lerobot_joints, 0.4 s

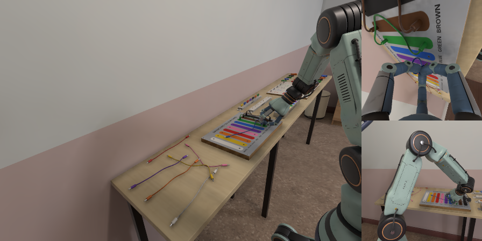R joints 57 14 117 63 60 122, 365 -270 57, 55 31 -77, -69 69 -21, 2, tips 0 -10 134, 4 3 130, -10 7 134. Torso joints 87. Base. Camera 53 584 495, 66 -62 -42, -72 -69 -9
{"j1.pos": 57.1, "j2.pos": 14.3, "j3.pos": 116.6, "j4.pos": 62.7, "j5.pos": 59.8, "j6.pos": 121.9, "grip.pos": 1, "thumb_x.pos": 0.0, "thumb_y.pos": -9.9, "thumb_z.pos": 134.1, "index_x.pos": 4.0, "index_y.pos": 3.1, "index_z.pos": 129.6, "middle_x.pos": -9.7, "middle_y.pos": 7.0, "middle_z.pos": 134.1, "t1.pos": 86.9, "forward.pos": 0.0, "left.pos": 0.0, "turn_left.pos": 0.0}

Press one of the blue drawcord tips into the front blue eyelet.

{"j1.pos": 57.0, "j2.pos": 14.7, "j3.pos": 116.8, "j4.pos": 63.1, "j5.pos": 59.3, "j6.pos": 121.3, "grip.pos": 0, "thumb_x.pos": 0.0, "thumb_y.pos": -2.3, "thumb_z.pos": 128.6, "index_x.pos": 2.3, "index_y.pos": 1.1, "index_z.pos": 128.8, "middle_x.pos": -2.1, "middle_y.pos": -0.9, "middle_z.pos": 126.5, "t1.pos": 86.9, "forward.pos": -0.1, "left.pos": 0.1, "turn_left.pos": 0.0}
